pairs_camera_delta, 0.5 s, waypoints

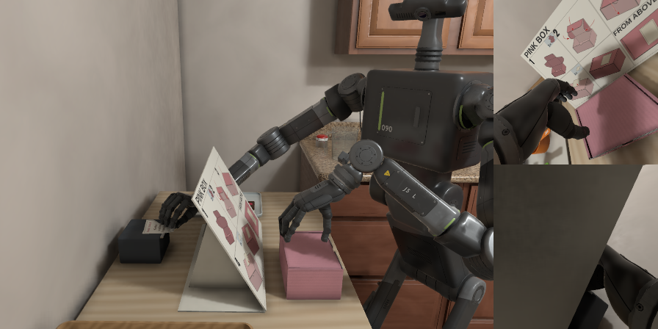R -206 168 1009, -46 67 -59, -13 -71 -70, 0, tips 15 42 123, 20 54 125, 4 53 125, -13 50 121, -28 52 110. L 135 161 838, -8 97 23, 100 8 1, 73, tips 15 -3 124, 21 -91 126, 4 -90 126, -12 -91 122, -28 -92 108. Base. Camera 540, 0 -96 -29

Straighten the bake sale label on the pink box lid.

R: position x=-7 y=-37 z=+4 rotation rx=-2.1 ry=-2.2 rz=+4.0 thumb thumb_x=+1 thumb_y=+11 thumb_z=-4 index index_x=+0 index_y=-8 index_z=-3 middle middle_x=+0 middle_y=-4 middle_z=-1 ring ring_x=+0 ring_y=-2 ring_z=-1 little little_x=+1 little_y=-1 little_z=+0 | L: position x=+0 y=+0 z=+0 rotation rx=+0.0 ry=+0.0 rz=+0.0 grip=-1 thumb thumb_x=+0 thumb_y=-1 thumb_z=+0 index index_x=+0 index_y=+0 index_z=+0 middle middle_x=+0 middle_y=+0 middle_z=+0 little little_x=+0 little_y=+0 little_z=+0 | base forward=+0 left=+0 turn_left=+0.0
